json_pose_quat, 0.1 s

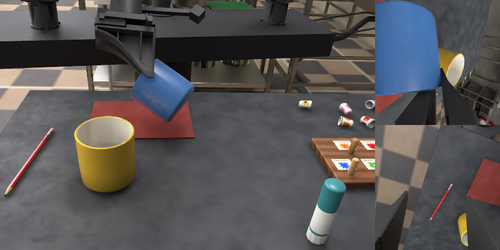R 306 -328 244, -1 -1 -100, -8 100 -1, 75. L 411 -89 122, 79 -11 -60, 61 3 79, 8. Camera 956 -154 374, -81 20 -54, 21 98 5
{"right": {"position": [0.306, -0.328, 0.244], "rotation": [0.008, 0.040, -0.999, 0.005], "gripper": 0.075}, "left": {"position": [0.411, -0.089, 0.122], "rotation": [0.353, 0.640, 0.626, 0.270], "gripper": 0.008}}

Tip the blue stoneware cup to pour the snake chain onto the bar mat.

{"left": {"position": [0.395, -0.096, 0.104], "rotation": [0.326, 0.653, 0.597, 0.331], "gripper": 0.000}}
